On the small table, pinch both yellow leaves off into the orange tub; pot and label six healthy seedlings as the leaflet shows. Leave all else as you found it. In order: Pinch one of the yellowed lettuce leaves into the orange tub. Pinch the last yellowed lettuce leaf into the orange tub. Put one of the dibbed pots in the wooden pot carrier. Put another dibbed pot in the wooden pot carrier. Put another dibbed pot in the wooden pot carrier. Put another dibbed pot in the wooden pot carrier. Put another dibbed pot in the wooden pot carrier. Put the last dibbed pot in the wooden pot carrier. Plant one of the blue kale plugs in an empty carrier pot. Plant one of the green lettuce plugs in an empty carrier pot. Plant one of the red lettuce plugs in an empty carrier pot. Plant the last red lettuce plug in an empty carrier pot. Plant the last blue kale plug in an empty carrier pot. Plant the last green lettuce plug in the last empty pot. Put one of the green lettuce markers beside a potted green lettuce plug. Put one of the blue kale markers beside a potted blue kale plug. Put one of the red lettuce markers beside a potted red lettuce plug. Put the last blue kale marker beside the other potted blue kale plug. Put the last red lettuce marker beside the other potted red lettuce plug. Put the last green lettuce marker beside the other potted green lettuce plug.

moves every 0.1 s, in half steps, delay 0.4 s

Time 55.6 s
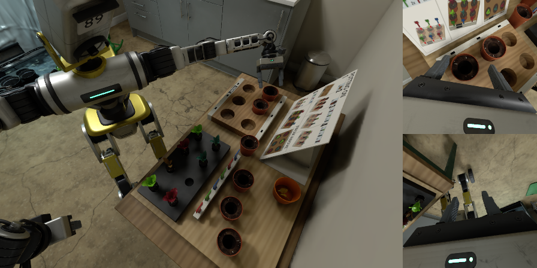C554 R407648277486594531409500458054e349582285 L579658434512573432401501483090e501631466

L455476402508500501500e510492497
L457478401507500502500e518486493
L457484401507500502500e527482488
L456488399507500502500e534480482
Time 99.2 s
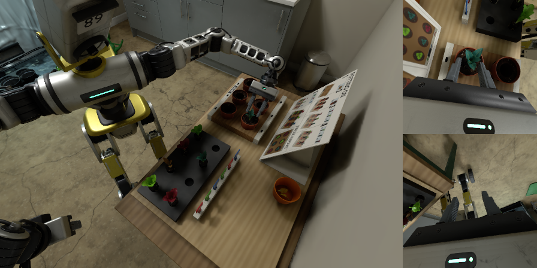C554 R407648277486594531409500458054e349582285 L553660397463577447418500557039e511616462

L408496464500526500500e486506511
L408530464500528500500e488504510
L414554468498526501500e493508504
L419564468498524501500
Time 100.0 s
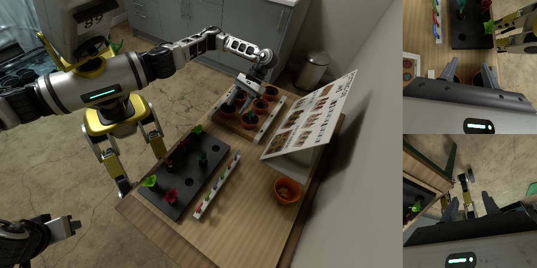C554 R407648277486594531409500458054e349581285 L526654389450577461439500579054e507617465

L434528474498512501500e514498489
L462528485
L484518493
hold
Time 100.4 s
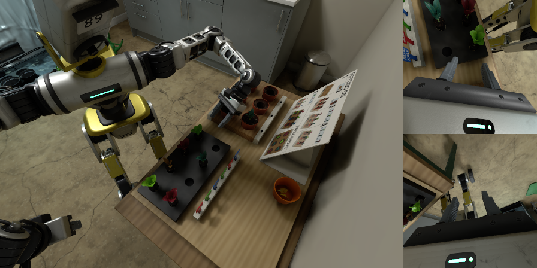C554 R407648277486594531409500458054e349582285 L507663381443577471455500589054e511616462

hold
hold
L495510497
L484520493502500499500
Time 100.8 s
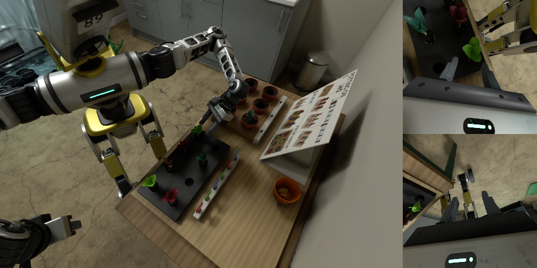C554 R407648277486594531409500458054e349582285 L500668378442577473458500591054e512615461

L477528491
L474532490
L477530491
L482524491
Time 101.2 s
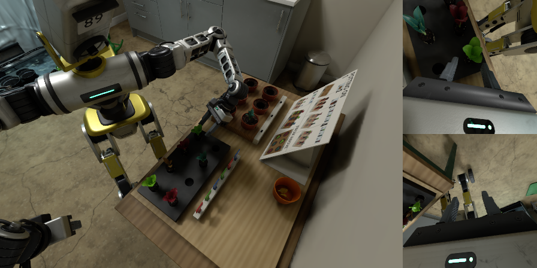C554 R407648277486594531409500458054e349582285 L498670377442577473458500591054e513615461

L491512495
hold
hold
L500500500500500500478
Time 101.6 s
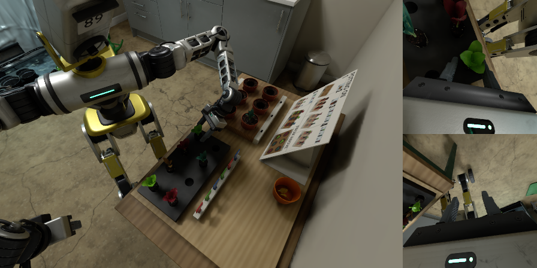C554 R407648277486594531409500458054e349582285 L493676375442577473458500591054e516614458

hold
hold
hold
hold
hold
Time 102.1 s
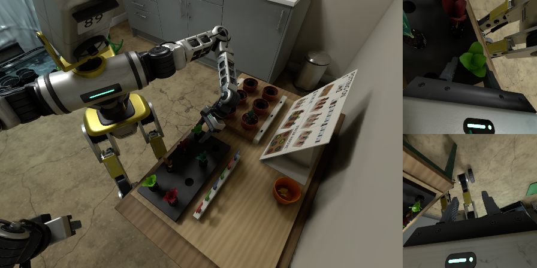C554 R407648277486594531409500458054e349582285 L493677375442577473458500591037e516614458

L500488500
L500474500
L500458500e489510509
L504446502
L523442512500492500500
L546442524501484502500
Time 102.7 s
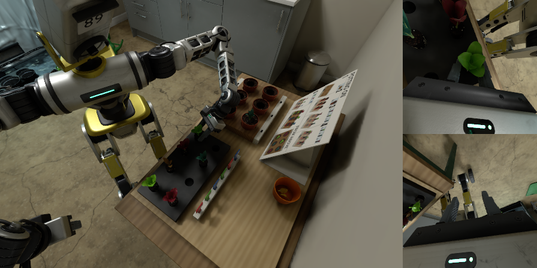C554 R407648277486594531409500458054e349582285 L493675375442577473458500591035e515614459

L568446535500480503500
L579452539498476501500e464516525
L584458542500472500500e467516522
L587462542500472500500e479508512
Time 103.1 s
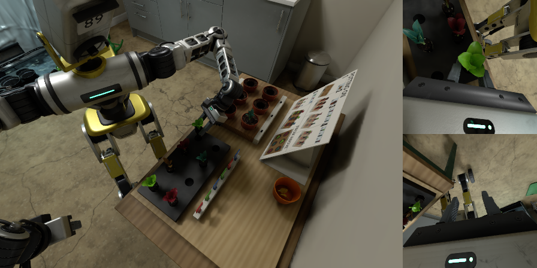C554 R407648277486594531409500458054e349582285 L496663377444577471454500589035e510616463

L588464544500472500500e486502509
L591466544500470500500e492498506
L591470544501470502500e500500500
L592476546501470502500
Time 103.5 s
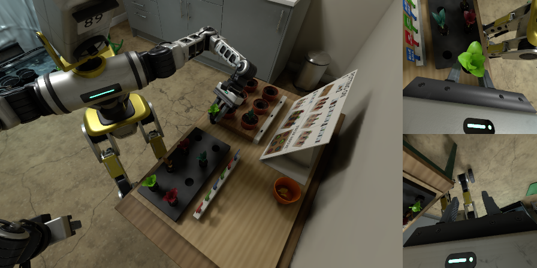C554 R407648277486594531409500458054e349581285 L514653386450577460438500579035e502619468

L595488546500470500500
L596498547502472499500
L595510549502474499500e517498489
L592522546502474499500
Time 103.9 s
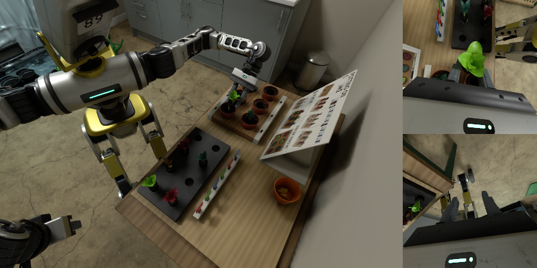C554 R407648277486594531409500458054e349581285 L533645396459576450422499563035e502618469

L586540541500478500500
L575554537502482499500
L548554523502488499500
L522546511
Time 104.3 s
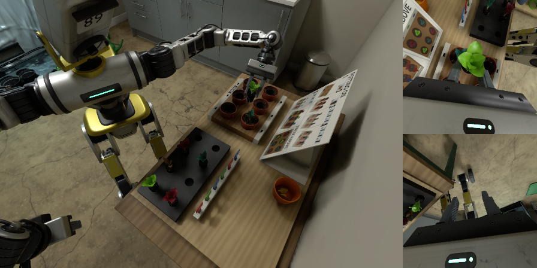C554 R407649277486594531409500458054e349582285 L553646407470576442411500545035e505617467

L507526502
hold
L500502500
hold
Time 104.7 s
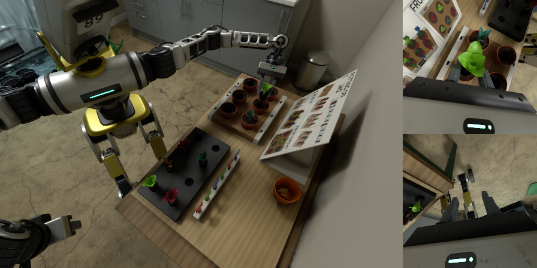C554 R407648277486594531409500458054e348582285 L566656414477576439406499535035e509616464

hold
hold
L497510500502498499500
L496522501
L498530501e497514500
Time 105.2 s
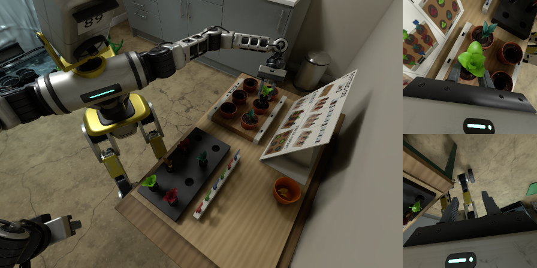C554 R407648277486594531409500458054e349582285 L566658414477576440406499535035e509617464

L500534500499500498500
L500534500
L500526500
L501514502
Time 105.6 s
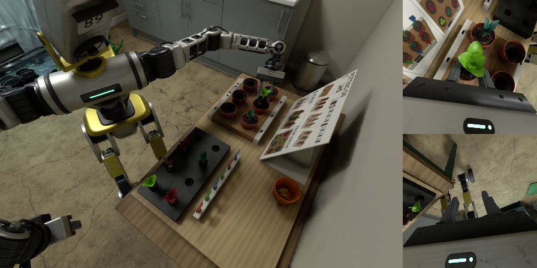C554 R407648277486594531409500458054e349582285 L566662414478577440406500534035e508618464

L500506500500500500504
L500500500
hold
hold
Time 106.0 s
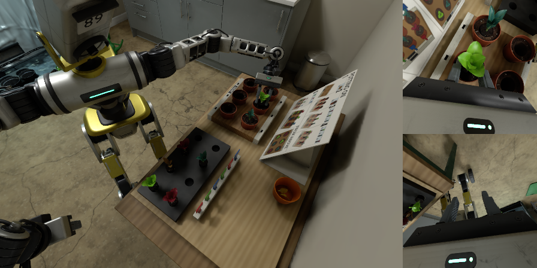C554 R407648277486594531409500458054e349582285 L566668414478577440406500534035e508619464

hold
hold
hold
hold
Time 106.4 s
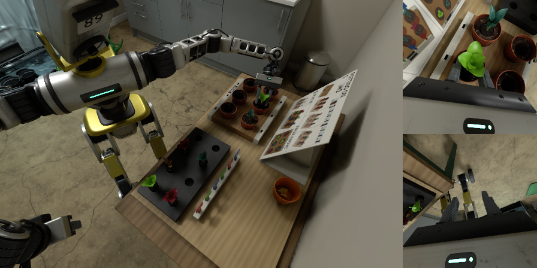C554 R407648277486594531409500458054e349582285 L566668414478577440406500534039e508619464

L505486512
L510468525
L515450537
L515440540
L503440516
L488444479501500502515
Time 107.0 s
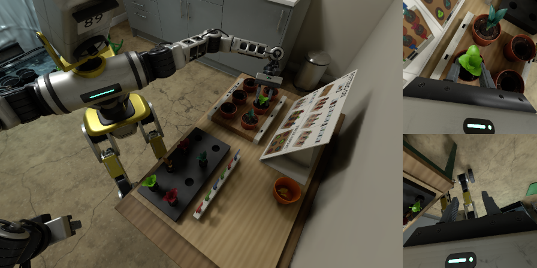C554 R407648277486594531409500458054e349582285 L567665416478577440406500534039e508618464

L471448443e492502506
L459452419e492504506
L452460410e494502505
L448470408e497502503
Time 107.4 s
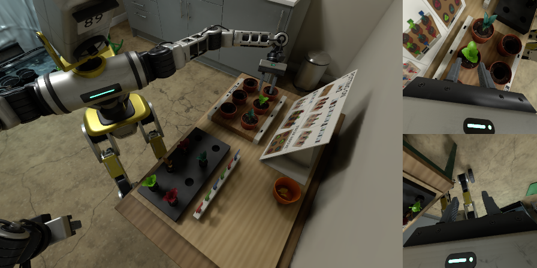C554 R407648277486594531409500458054e349582285 L568653421479577440406500534039e509615464

L446482407e502502499
L445494405e506500495
L444508404e509498492
L442516405e514496489
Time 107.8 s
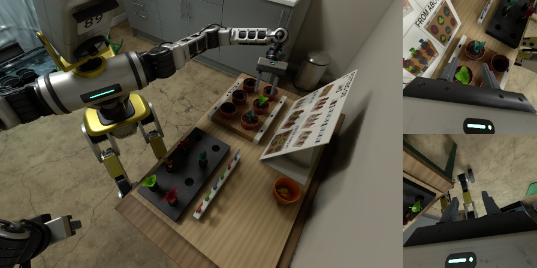C554 R407648277486594531409500458054e349582285 L559643404478577441406500534054e507616465

L442524408e517496486
L442530411e520496483
L439530413
L435530416
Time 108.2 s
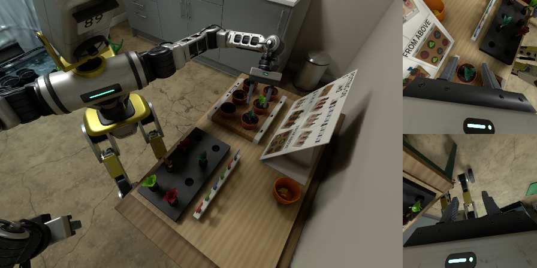C554 R407648277486594531409500458054e349582285 L548643383478577440406500534054e509615464

L430528418
L427526421
L422524424
L419524427
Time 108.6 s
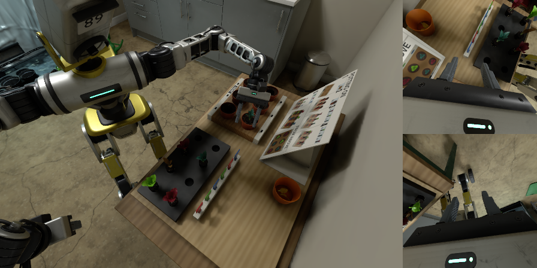C554 R407648277486594531409500458054e349582285 L535649363478577440406500534054e515613459

L416522430498502501500
L412518435
L409516440
L407514442
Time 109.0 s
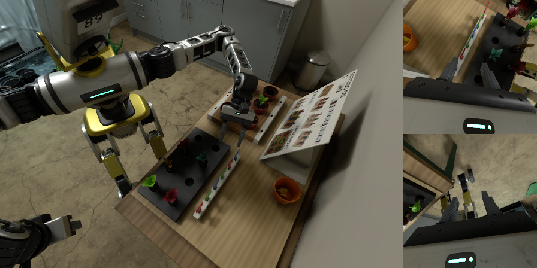C554 R407648277486594531409500458054e349582285 L519654346478577440406500534054e524609449

Re500500500 L406514443e532488391
L406514443
L413522442
L424534443
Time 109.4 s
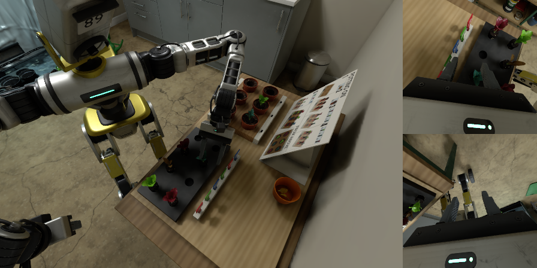C554 R407648277486594531409500458054e349582285 L500658332477577440406500535054e533608430

L449536451
L475532466
L492520484
hold
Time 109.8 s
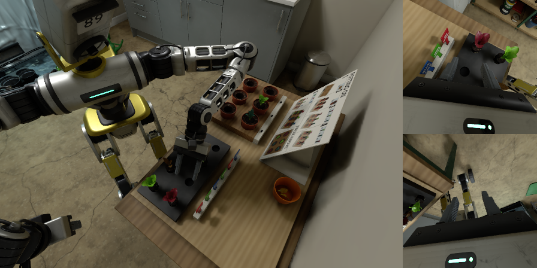C554 R407648277486594531409500458054e349582285 L480663318477577440406500535054e536608404

hold
hold
hold
L500508490
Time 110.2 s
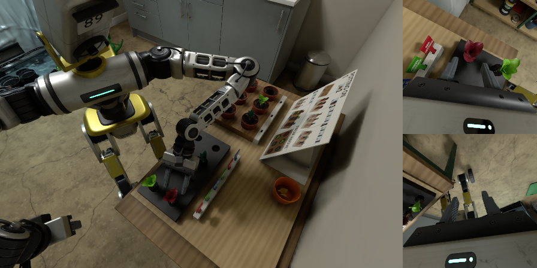C554 R407648277486594531409500458054e349582285 L474668312477577440406500535054e536610396

L497518481e495500475
L495528475e493508470
L491532474
L491530476
L493524482
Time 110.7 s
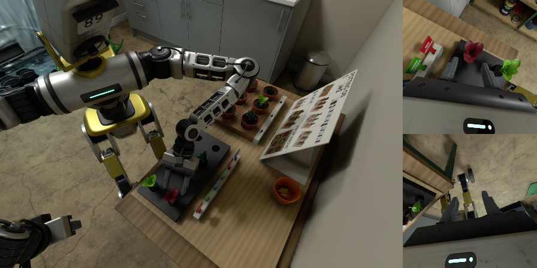C554 R407648277486594531409500458054e348582285 L475669311477577440406500535054e535611394

L497512490
hold
hold
L500500500499500498478
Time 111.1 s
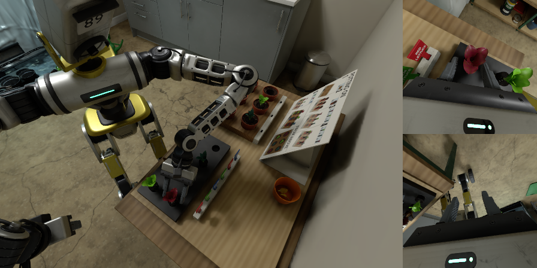C554 R407648277486594531409500458054e349582285 L473676306477577440406500535054e534614388

hold
L500500500
hold
hold
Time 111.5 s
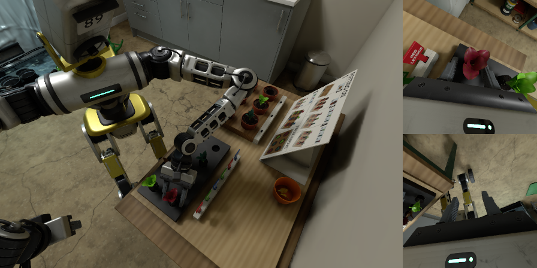C554 R407648277486594531409500458054e349582285 L473677305478577440406500535042e533615387

hold
L500488500
L500474500
L500458500
L505448503
L527450514502498499500e510464531
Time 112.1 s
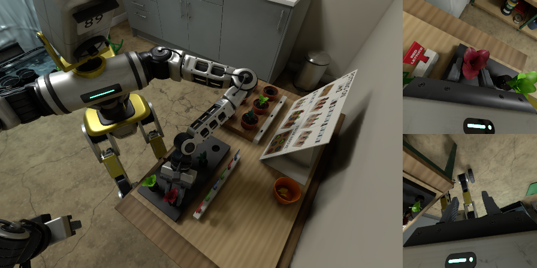C554 R407648277486594531409500458054e349582285 L473676305478577440406500535035e533614387

Re500498500 L553458526501494502500e514466561
L576468541501492502500e513478591
L587476552500492500500e509490612
L591478557500492500500e499496615
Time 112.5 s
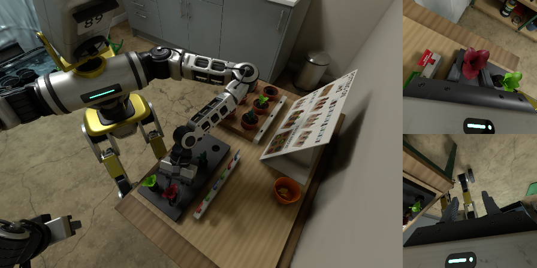C554 R407648277486594531409500458054e349582285 L475666306479577440406501534035e535608391

L591478560500490500500
L589478564502490499500
L586476566502490499500
L583474569500492500500
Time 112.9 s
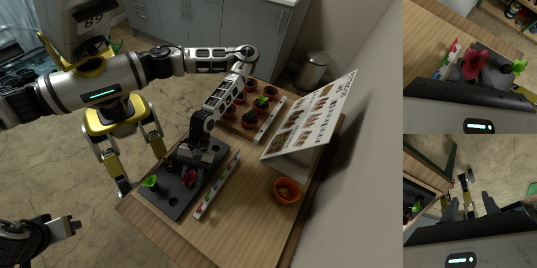C554 R407648277486594531409500458054e349582285 L493660317482577438404500528035e536605414

L581476573500492500500
L578476576500490500500
L575474578502490499500e450524578
L572474581502490499500
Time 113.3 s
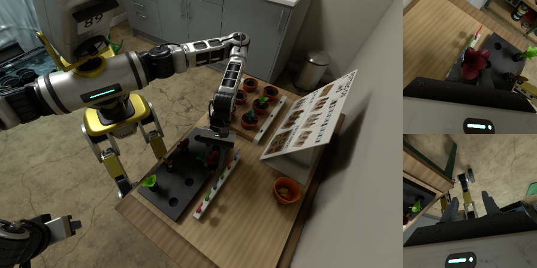C554 R407648277486594531409500458054e349581285 L512654332486577437402500521035e530608438

L568474582500490500500
L567474584502490499500
L564474587502490499500
L563474588501492502500e460520533
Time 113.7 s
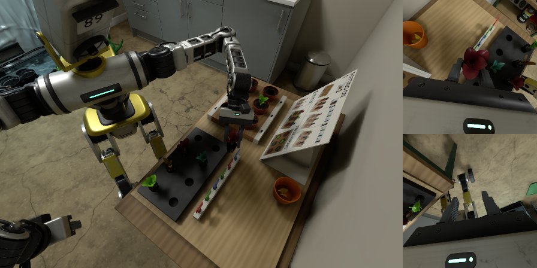C554 R407648277486594531409500458054e349581285 L528648350491577436401500514035e518612455

L563476588501492502500e466520525
L563480588502490499500e468512524
L561486590502490499500e474512516
L561490592500490500500
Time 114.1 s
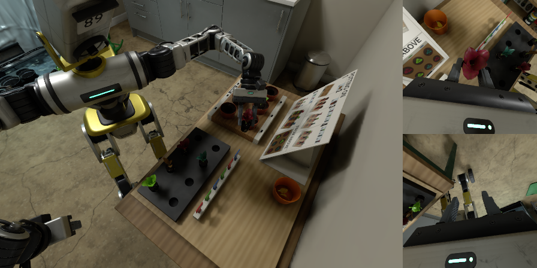C554 R407648277486594531409500458054e349581285 L541643369495577436400500507035e508616465

L561496592500490500500
L561504592503490500500
L561508592503490500500e497502503
L559514594502490499500e500506500
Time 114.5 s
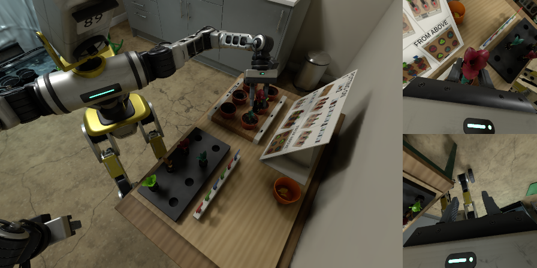C554 R407648277486594531409500458054e349581285 L554639389500576435400500500035e502619469

L558520592500490500500
L558526592500490500500
L558532589502490499500
L553544583503490500500
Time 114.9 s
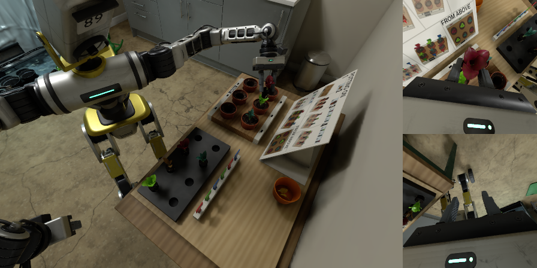C554 R407649277486594531409500458054e349582285 L567641410505577436400500493035e500620470

L546554574503490500500e518506485
L531554547
L514548520
L504528505
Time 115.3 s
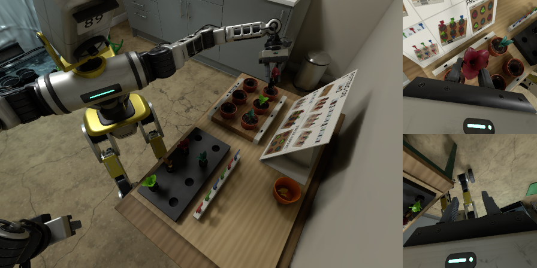C554 R407648277486594531409500458054e349582285 L578648430509576436401499486035e503618468

hold
hold
L500512497
L502524496499500498500
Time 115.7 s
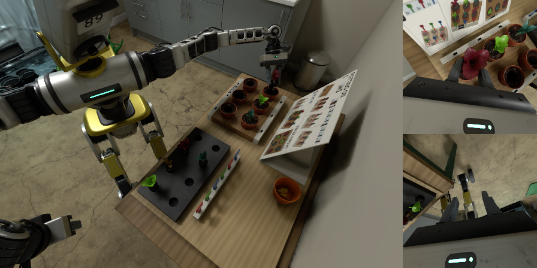C554 R407648277486594531409500458054e349581285 L582657437511577437401500483035e505620466

L503532497
L503538500
L500536500
L500530500
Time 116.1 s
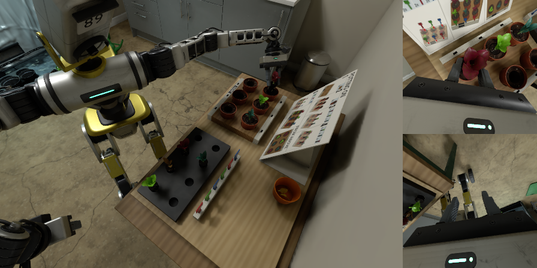C554 R407648277486594531409500458054e349581285 L582660436511577437401500483035e505621466

L500516500
L500504500500500500510
L500500500500500500504
hold
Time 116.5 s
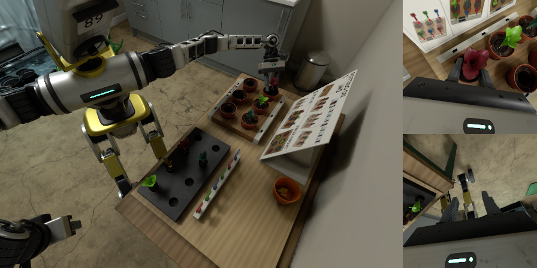C554 R407648277486594531409500458054e349581285 L583667436511577437401500483035e505623466

hold
hold
hold
L497484515
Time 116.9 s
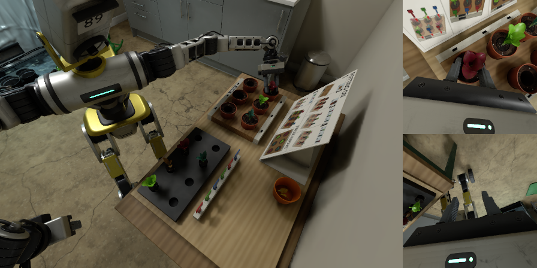C554 R407648277486594531409500458054e349581285 L583668436511576437401500483039e505623466

L494464531
L492448543e498484507
L493438548e501480504
L494432536e503476503
L497434518
L499460506
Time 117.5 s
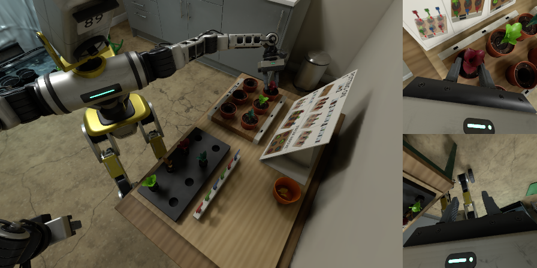C554 R407648277486594531409500458054e349581285 L582662441511577437401501483039e504621467

hold
hold
hold
hold
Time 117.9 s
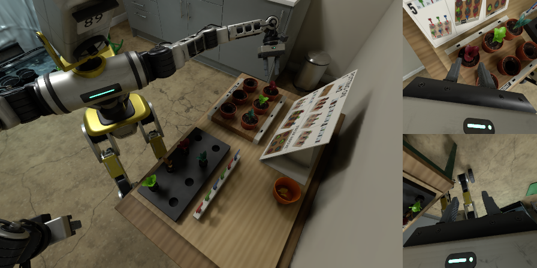C554 R407648277486594531409500458054e349581285 L581648447512577437401501483039e505616467

B498500505
B494500519
L500500503 B488500537
R501498502 L499500506 B484499550
L499500506 B482499553
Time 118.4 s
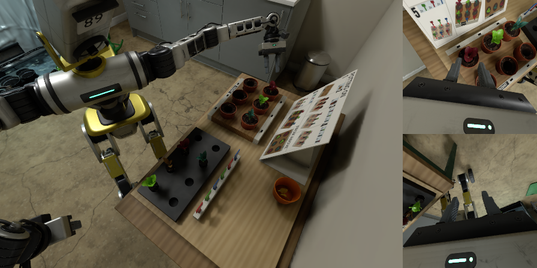C554 R407648277486594531409500458054e349581285 L581648447511577437401500483039e504616468

B484499546
B490500531
L501500497
R499502498 L503500494
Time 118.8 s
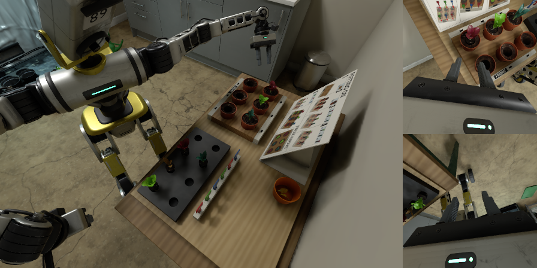C554 R418648283482594529415500447054e361581284 L570648473519577438404500471039e490616485

L502500495
hold
hold
hold
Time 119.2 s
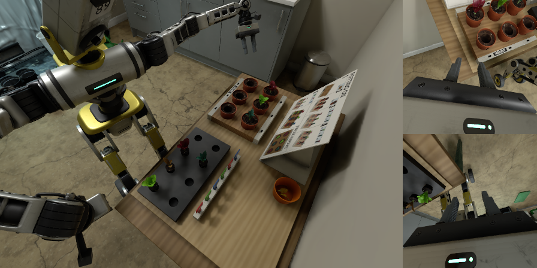C554 R424648287480594527419500441054e365581284 L561648488523576440407501464039e483616492

L498500496500500500515
L490502482500504500500
L479504466500510500500
L463506440500518500500
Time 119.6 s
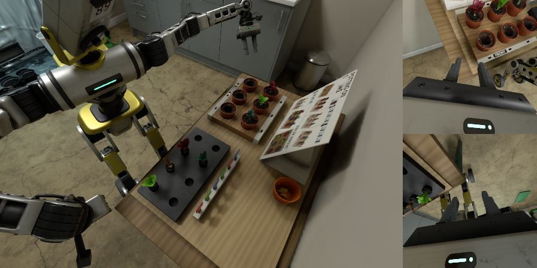C554 R424648287480594528419500441054e365581284 L562648487523577440407500464039e483616492

L452508419500524500500
L444508410500526500500e462522509
L443510408498528501500e469522506
L443510408498528501500e477518503
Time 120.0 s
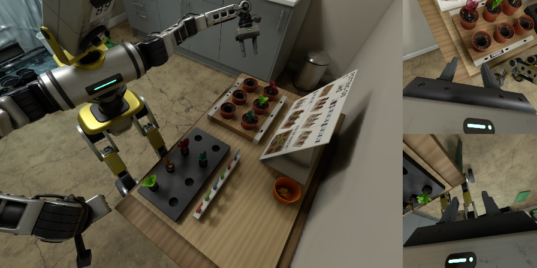C554 R424648287480594528419500441054e365581284 L557649479519577439404501472054e478618494

L443508408500528500500e483512502
L442508406500528500500e491510500
L444508405498528501500e497508499
L445510407498526501500e505504497
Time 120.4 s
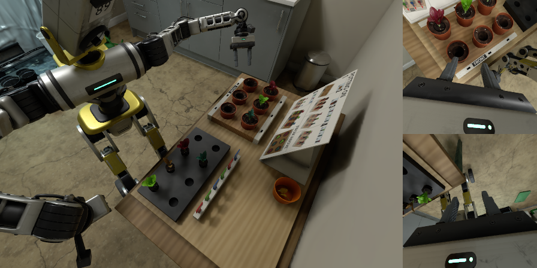C554 R424648287480594528419500441054e365581284 L546651459506577436400501491054e471622495

L444510410498526501500e509506495
L444508410500528500500e518500495
L444508410500528500500e526498493
L443510408500528500500e532494492
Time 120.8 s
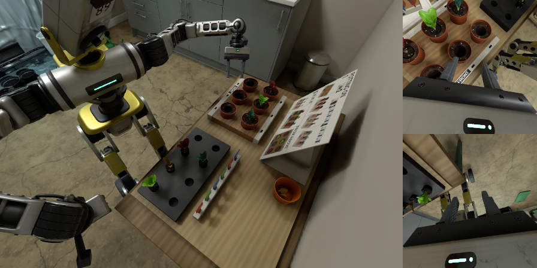C554 R424648287480594528419500441054e365581284 L534653438493577436401500512054e470624495

L444510410498526501500e541492487
L444510410498526501500e551490481
L446508409500526500500e562486475
L447508411500526500500e568482470
